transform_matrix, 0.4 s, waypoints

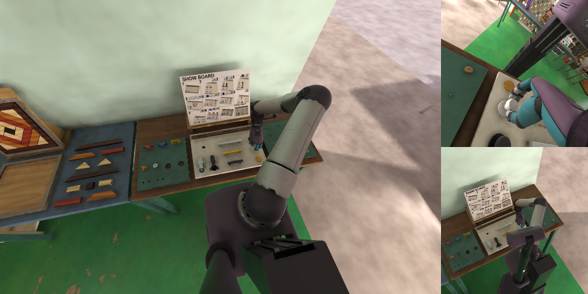R 429 -173 941, -1 -1 -100, -98 20 1, 24, tips 15 25 124, 24 64 126, 6 65 125, -10 42 56, -22 42 51. Base. Head -12 60. Camera 8 139 1752, 49 -10 -87, -20 -98 0
matrix: -0.200 -0.980 -0.010 0.429 -0.980 0.200 -0.012 -0.173 0.014 0.007 -1.000 0.941; gripper: 0.024; thumb: 0.015 0.025 0.124; index: 0.024 0.064 0.126; middle: 0.006 0.065 0.125; ring: -0.010 0.042 0.056; little: -0.022 0.042 0.051
base: 0.000 0.000 0.000
head: -0.201 1.049

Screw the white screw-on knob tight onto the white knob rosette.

matrix: -0.201 -0.980 -0.010 0.429 -0.979 0.201 -0.016 -0.173 0.018 0.007 -1.000 0.933; gripper: 0.010; thumb: 0.017 0.043 0.120; index: 0.022 0.054 0.123; middle: 0.006 0.058 0.122; ring: -0.010 0.043 0.056
